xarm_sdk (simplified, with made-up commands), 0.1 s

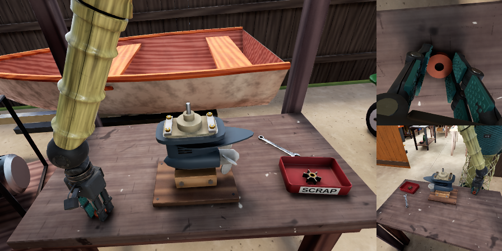R 544 40 19, 0 0 -100, 14 99 0, 32. Base. Camera 236 -330 553, 80 20 -56, 20 -98 -7
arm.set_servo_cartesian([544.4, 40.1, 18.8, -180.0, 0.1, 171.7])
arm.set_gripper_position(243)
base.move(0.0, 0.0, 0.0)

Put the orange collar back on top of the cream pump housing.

arm.set_servo_cartesian([543.9, 40.2, 21.2, -179.9, 0.2, 171.7])
arm.set_gripper_position(1)
